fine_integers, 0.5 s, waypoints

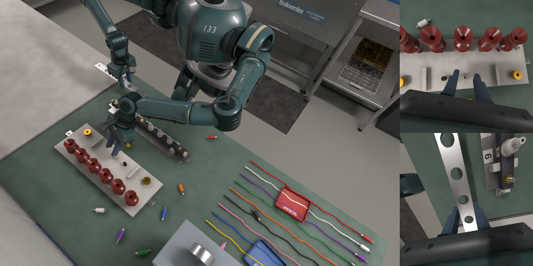R 325 -205 65, 0 0 -100, 100 1 0, 31. L 584 11 69, 48 -12 -87, -24 -97 0, 32. Base. Camera 780 478 834, -49 -29 -82, -61 78 9
32490,-20516,6475,-22045,-22366,12,3109,58435,1092,6858,29513,-3640,7840,3223,0,0,0

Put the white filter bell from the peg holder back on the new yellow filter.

32481,-20512,6511,-22046,-22361,3,36,58379,1076,2698,29594,-3668,7758,3223,-11,12,0
